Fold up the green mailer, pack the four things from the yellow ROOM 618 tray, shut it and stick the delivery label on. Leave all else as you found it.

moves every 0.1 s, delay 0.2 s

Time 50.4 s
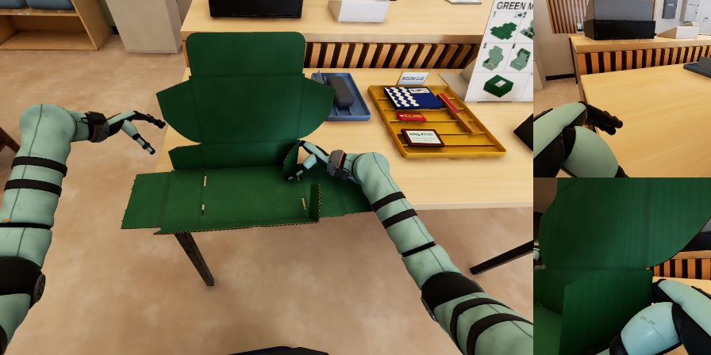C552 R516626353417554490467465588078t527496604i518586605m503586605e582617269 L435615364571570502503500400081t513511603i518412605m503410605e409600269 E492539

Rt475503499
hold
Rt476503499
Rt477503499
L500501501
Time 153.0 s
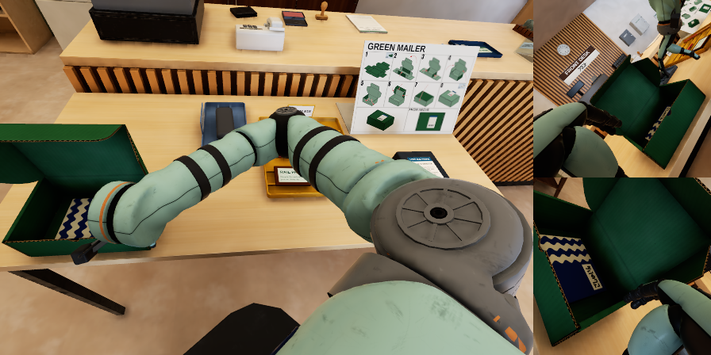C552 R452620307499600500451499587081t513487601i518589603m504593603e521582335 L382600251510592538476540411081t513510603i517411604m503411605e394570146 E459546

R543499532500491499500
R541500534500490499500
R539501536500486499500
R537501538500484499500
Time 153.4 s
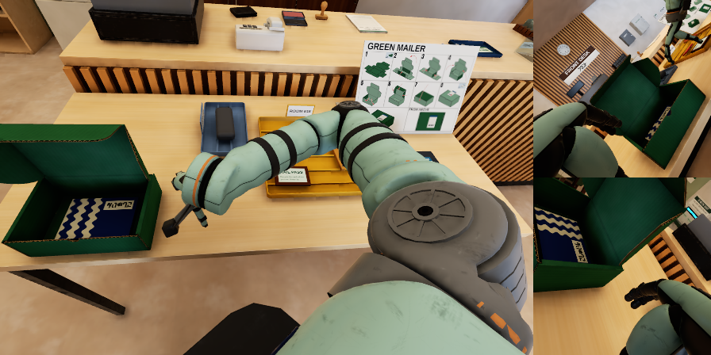C552 R472620318499600500437499578081t513484601i518594601m504595603e551579339 L382600251510592538476540411081t513510603i517411604m503411605e394570146 E459546

R536500539500483500500
R535500539499483500500
R534500539499483500500
R534501539500483501500
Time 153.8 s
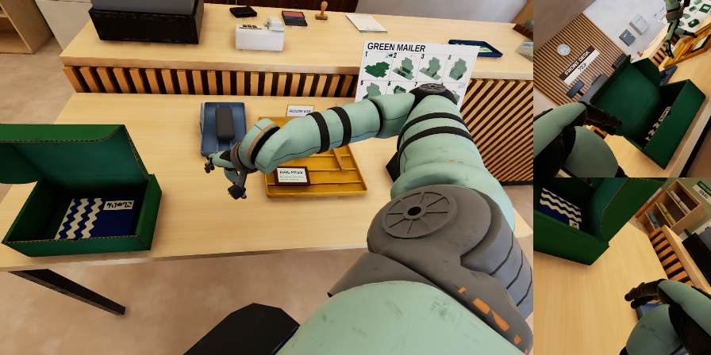C552 R488621335501600500421500561081t513484600i518595601m504595603e579564334 L382599251510592538476540411081t513510603i517411604m503411605e393570146 E459546

R534501539500483501500
R535500540500483500500
R535499541500483500500
R534500540500483500500
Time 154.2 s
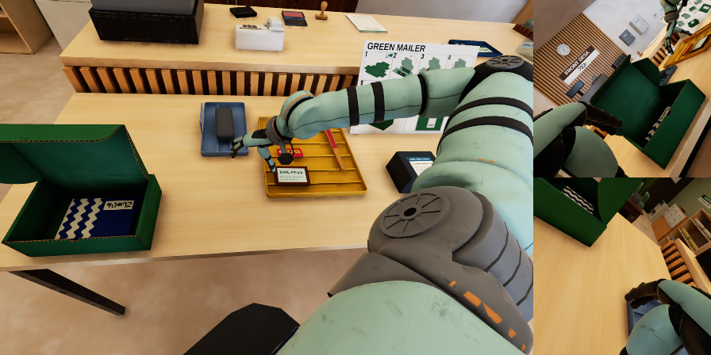C552 R505622355501600499407501536081t513484600i518595601m504595603e591547326 L382600251510592538476540411081t513510603i517411604m503411605e393570146 E459546

R533501539500482500500
R533500538500482501500
R534500538501483501500
R529508533501486500500
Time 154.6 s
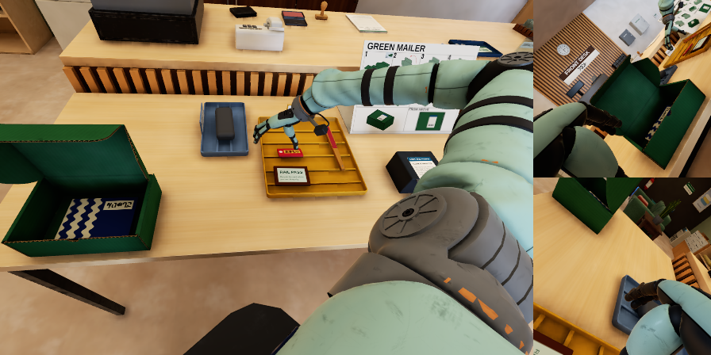C552 R519623371501600499401501514081t513484600i518595601m504595603e591549326 L382599251510592538476540411081t513510603i517411604m503411605e393570146 E459546

R520523523500490500500
R511526512500494499500
R504513503
hold
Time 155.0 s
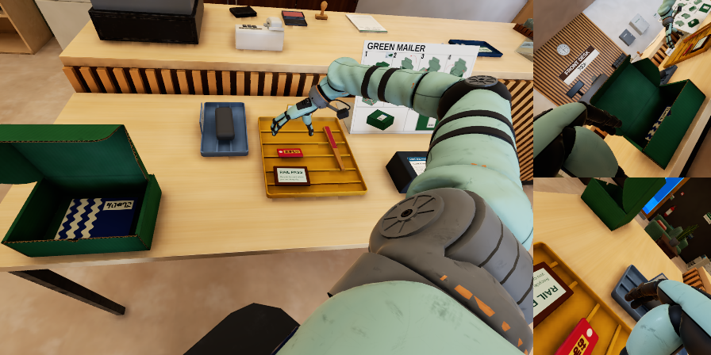C552 R531628385499600499400499493081t513484600i518595601m504595603e587560329 L382599251510592538476540411081t513510603i517411604m503411605e393570146 E459546

hold
hold
hold
hold
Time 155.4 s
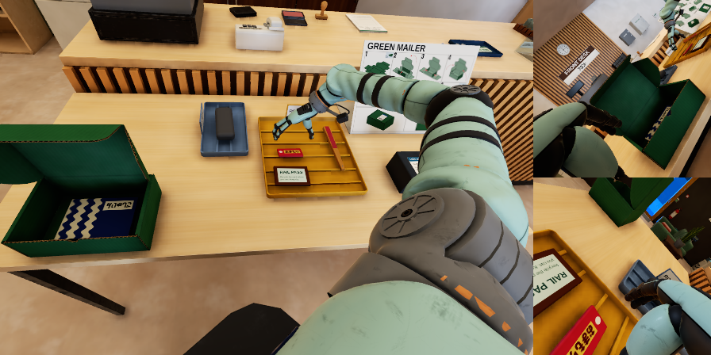C552 R532632386500600500400500491081t513484600i518595601m504595603e586563330 L382599251510592538476540411081t513510603i517411604m503411605e393570146 E459546

R499499499
hold
R499498499
hold
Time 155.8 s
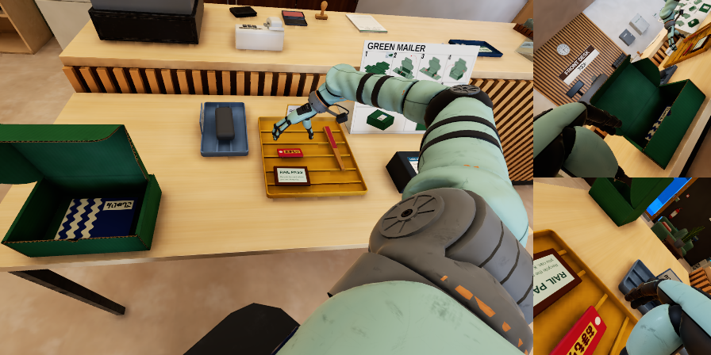C552 R532632386500600500400500491081t513484600i518595601m504595603e586563330 L382599251510592538476540411081t513510603i517411604m503411605e393570146 E459546

hold
R501518499e497520499
R501536499
R501534500
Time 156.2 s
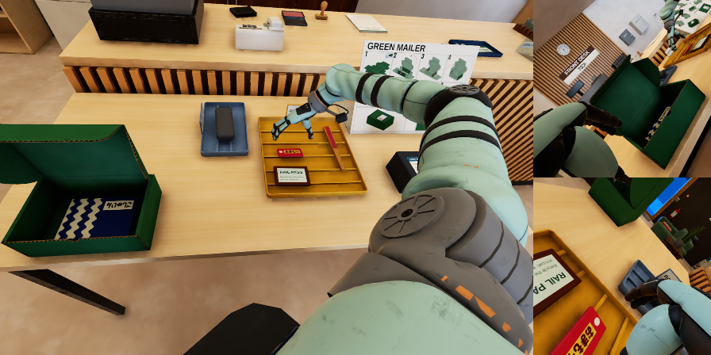C552 R531635386500600500400500491081t513484600i518595601m504595603e585566330 L382599251510592538476540411081t513510603i517411604m503411605e393570146 E459546

R501521500
R500509499
hold
hold
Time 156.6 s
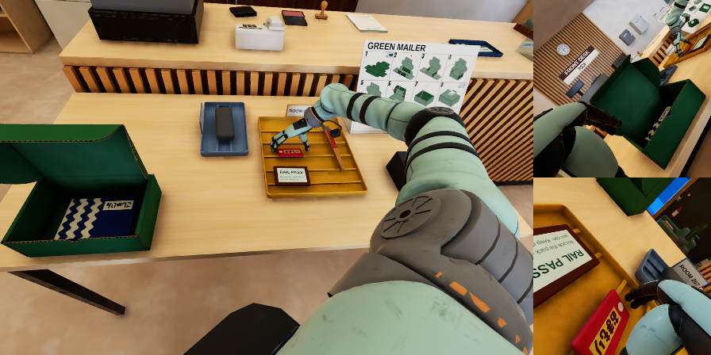C552 R532646386500600499400500491081t513484600i518595601m504595603e582574330 L382599251510592538476540411081t513510603i517411604m503411605e393570145 E459546

Rt500504502i500499501m500497502
R501499499t500507503i500496503m500495503
Rm500494502
Rt500506502i500493503m500494501
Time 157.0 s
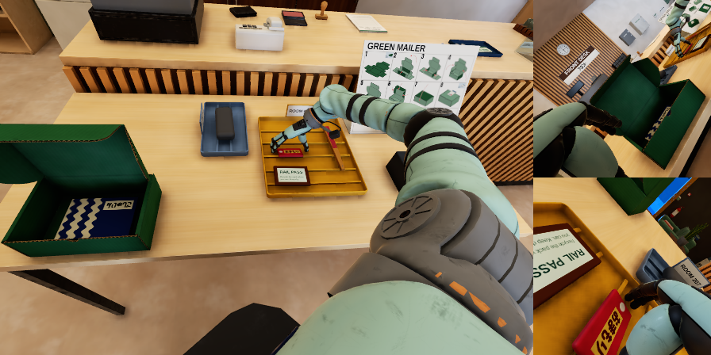C552 R532646386500600500400500491081t513485601i518594601m504594604e582574330 L382599251510592538476540411081t513510603i517411604m503411605e393570146 E459546

Ri500493502m500495500
Rm500495500
Ri500497500m500495500
Ri500494500m500494500
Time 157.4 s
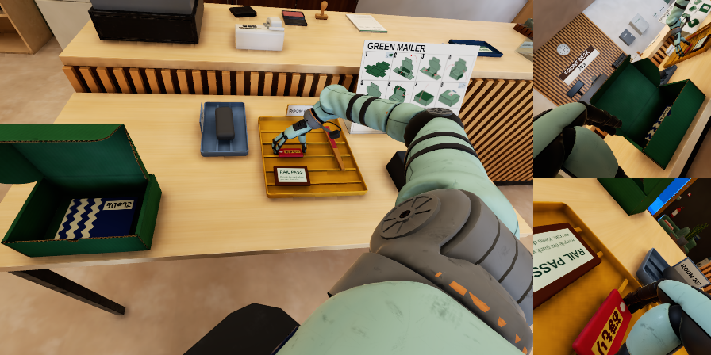C552 R532646386500600500400500491081t513492604i518586605m504586605e582574330 L382599251510592538476540411081t513510603i517411604m503411605e393570146 E459546

Rt500503500i500494500m500499500
Rt500503501i500498500m500499500
Rt500511502i500496501m500498500
Rt500518503i500491502m500495500
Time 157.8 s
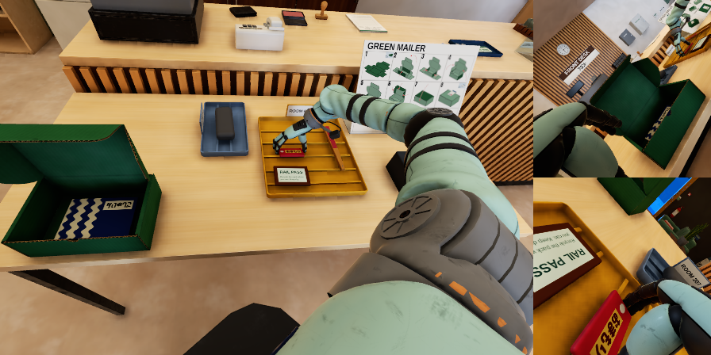C552 R532646386500600500400500491078t513491604i518582605m504583605e582574330 L382599251510592538476540411081t513510603i517411604m503411605e393570146 E459546

Rt500522503i499487502m500493501
Rm500492500
Ri499486501
Ri500486501m500492500
hold
R500497499
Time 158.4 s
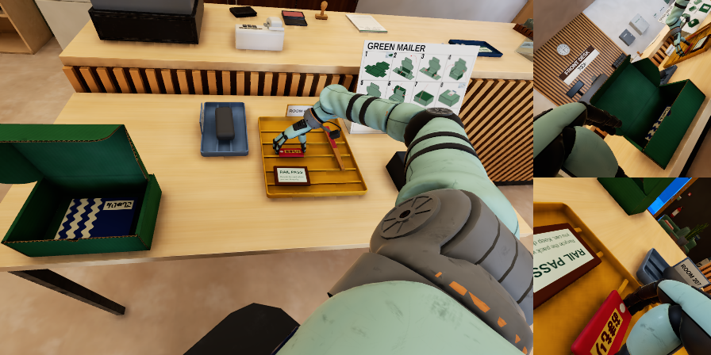C552 R532646386500600500400500491075t513494604i517582605m504582605e582574330 L382599251510592538476540411081t513510603i517411604m503411605e393570146 E459546

R500486499
R498473497500502501500
R493461490500507500500
R487455483500512500500
R480459474500515500500
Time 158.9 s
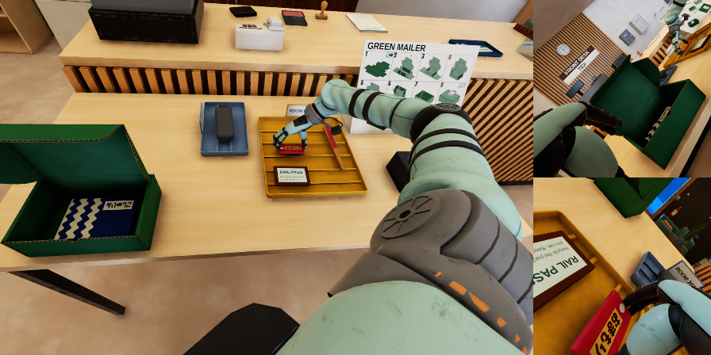C552 R531638385500600500400500494075t513494604i518581605m504582605e587566329 L382599251510592538476540411081t513510603i517411604m503411605e393570145 E459546

R474468467500517501500
R470481463500517501500
R467492460499516501500
R466496459499515501500
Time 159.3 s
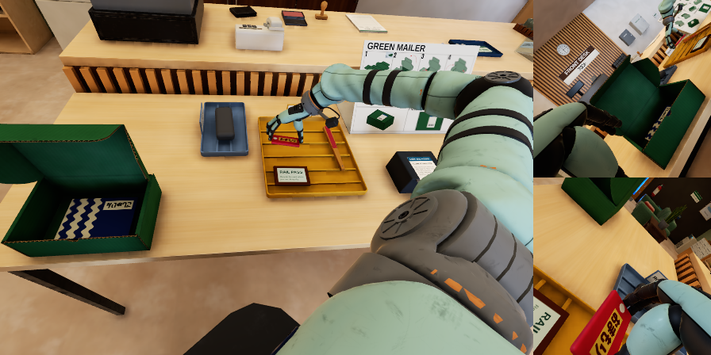C552 R523624376501600501401501514075t513494604i518581605m504582605e592552326 L382599251510592538476540411081t513510603i517411604m503411605e393570146 E459546

R466497458499514501500
R466497458499515501500
R466497458500515501500
R465497459501515501500
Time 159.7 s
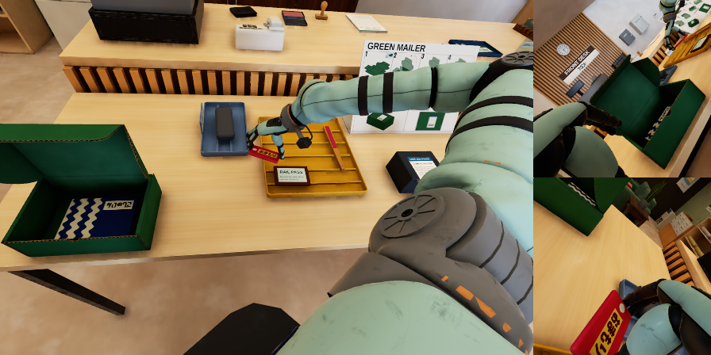C552 R506622355501600499408501539075t513494604i518581605m504582605e591549327 L382599251510592538476540411081t513510603i517411604m503411605e393570146 E459546

R465497460500516501500
R466497460500516501500e463539518
R466497460500516500500
R465497460500515500500
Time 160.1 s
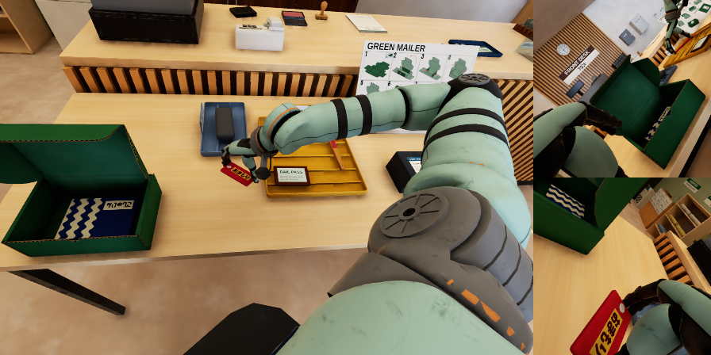C552 R492621340500600500418500557075t513494604i518581605m504582605e584561332 L382599251510592538476540411081t513510603i517411604m503411605e393570146 E459546

R465497461500515500500
R463497463500513500500t502521502
R461498465500510500500
R459498468501510500500
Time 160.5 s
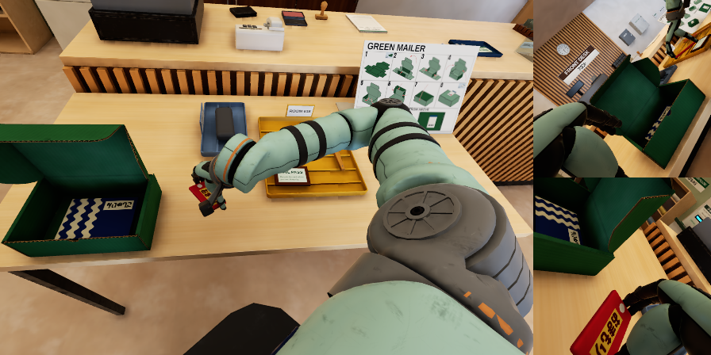C552 R476621322500600500434500575075t513494604i518581605m504582605e560578338 L382600251510592538476540411081t513510603i517411604m503411605e393570146 E459546

R457498473501510500500
R457499485500512500500
R459499498500515500500
R461499512500517501500
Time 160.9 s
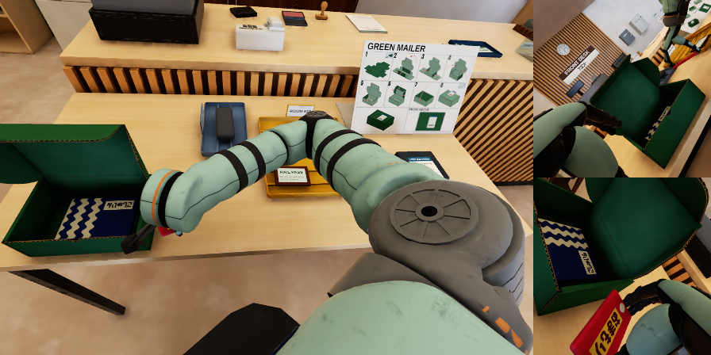C552 R458621309500600500446500584075t514494604i518582605m504582605e528585336 L382600251510592538476540411081t513510603i517411604m503411605e394570146 E459546

R462499522500518501500t499520502
R463498526500518501500
R465500525500517501500
R472510521500514502500
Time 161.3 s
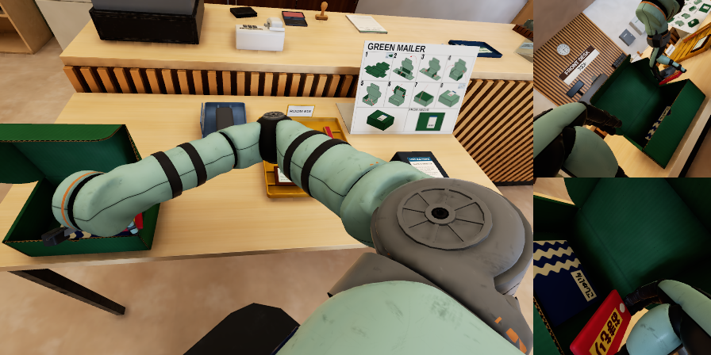C552 R439621313501600500469500595075t514494604i518582605m504582605e510582330 L382600251510592538476540411081t513510603i517411604m503411605e394570146 E459546

R481521515500510502500
R492534509
R500543504
R503536502
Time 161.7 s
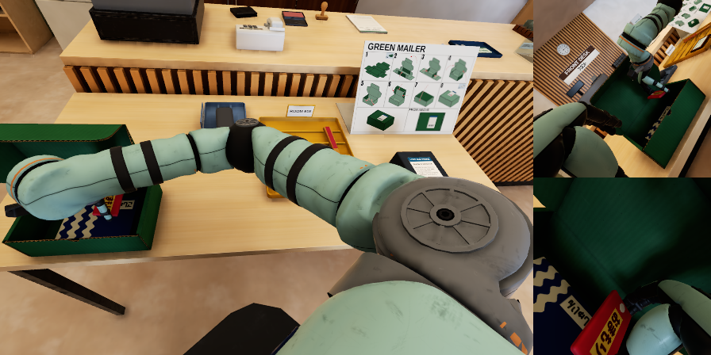C552 R425628321501600500490501600075t513494604i518582605m504582605e499584322 L382600251510592538476540411081t513510603i517411604m503411605e394570146 E459546

R503523502
R502511501
R502503501
hold
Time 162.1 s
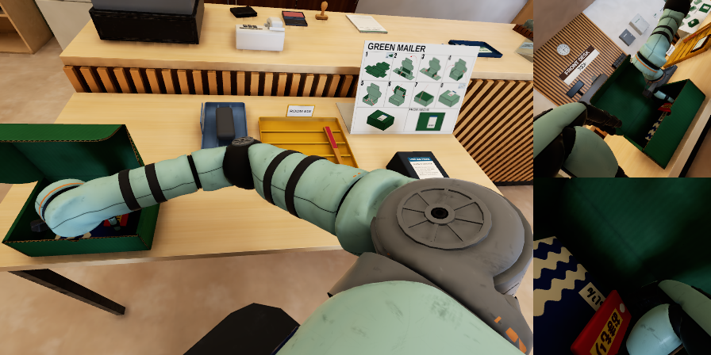C552 R425641322500600500490500600075t513494604i518582605m504582605e499589319 L382600251510592538476540411081t513510603i517411604m503411605e394570146 E459546

hold
R502498500500501500500
hold
Rt500510502i500493501m500496500
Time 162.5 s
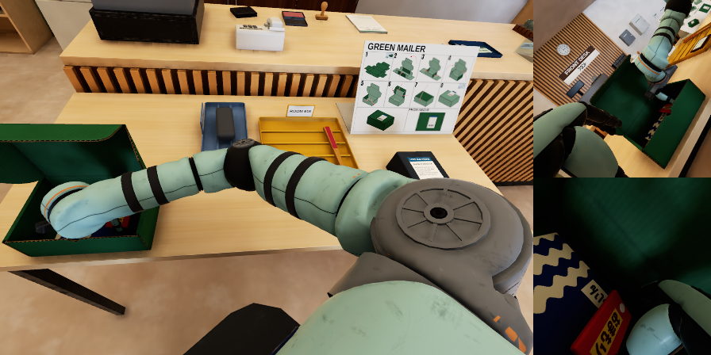C552 R425642322500600500490500600075t513494604i518582605m504582605e500589319 L382600251510592538476540411081t513510603i517411604m503411605e394570146 E459546

Rt499500500i500499500m500499500
Rt500499500i500501500m500501500
Rt500499500i500502500m500502500
Ri500502500m500503500
Rt500499500i500503500m500503500
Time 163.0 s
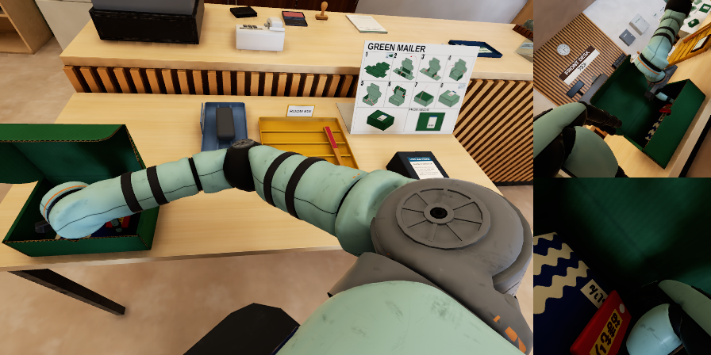C552 R425642322500600500491500600079t513491604i518583605m504583605e500589319 L382600251510592538476540411081t513510603i517411604m503411605e394570146 E459546

Rt500497499i500506499m500506500
Rt500498499i500504499
Rm500503500
hold
